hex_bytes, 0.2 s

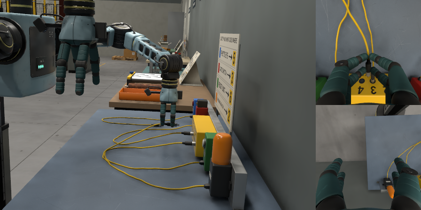R -156 110 704, 0 100 0, 6 0 100, 112, tips 19 -66 131, 19 66 131, -19 66 131, -19 -66 131. L 51 333 1258, 0 100 -1, 5 1 100, 0, tips 19 9 130, 19 -8 130, -19 -12 131, -19 12 131. Base. Camera 427, 1 21 98, 100 -4 0

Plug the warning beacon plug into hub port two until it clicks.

8008008008008008000008008008008008008008008008008008008007229558A281080D7EFFFF8008008008007FF80D800800800800800800800800800
